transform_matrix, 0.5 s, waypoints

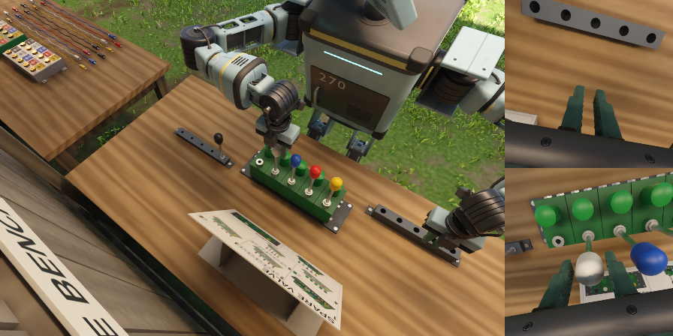R 401 -67 231, -1 1 -100, -5 100 1, 42. L 374 408 171, 0 -1 -100, 1 100 -1, 14. Base. Camera 811 170 904, -41 -33 -85, -59 81 -3
right matrix: -0.999 -0.045 -0.010 0.401 -0.045 0.999 0.014 -0.067 0.009 0.015 -1.000 0.231; gripper: 0.042
left matrix: -1.000 0.006 0.003 0.374 0.006 1.000 -0.007 0.408 -0.003 -0.007 -1.000 0.171; gripper: 0.014
base: 0.000 0.000 0.000

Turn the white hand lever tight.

right matrix: -0.425 -0.905 -0.012 0.400 -0.905 0.424 0.011 -0.067 -0.005 0.015 -1.000 0.230
left matrix: -1.000 0.006 0.002 0.374 0.006 1.000 -0.008 0.408 -0.002 -0.007 -1.000 0.171
